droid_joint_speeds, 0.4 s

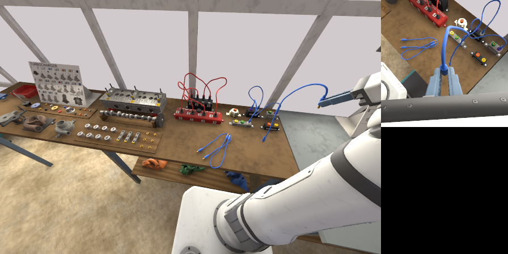R joints 49 3 98 33 87 -103, 415 -229 397, 35 43 -83, 76 -65 -2, 11. Torso joints 495. Base. Head 10 50. Camera 0 163 672, 63 11 -77, 17 -98 0

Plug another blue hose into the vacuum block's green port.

[0.04, 0.06, -0.07, 0.04, 0.05, -0.07, 1.00, 0.000, 0.000, 0.000, 0.000, 0.00, 0.00]
